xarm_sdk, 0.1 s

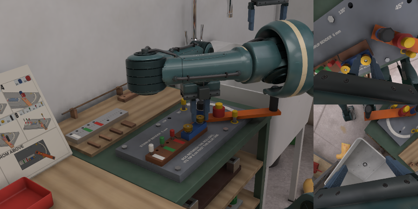R 481 2 264, 0 0 -100, 0 100 0, 110. L 275 332 57, 1 0 -100, -7 -100 0, 27. Base. Camera -681 700 581, 88 -21 -42, -26 -97 -5
right.set_servo_cartesian([480.5, 1.5, 264.5, 180.0, 0.0, 180.0])
right.set_gripper_position(850)
left.set_servo_cartesian([274.7, 331.8, 57.4, 179.9, -0.6, -4.2])
left.set_gripper_position(210)
base.move(0.0, 0.0, 0.0)

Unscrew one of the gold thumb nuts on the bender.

left.set_servo_cartesian([274.8, 331.8, 57.4, 179.8, -0.1, 23.2])
left.set_gripper_position(1)
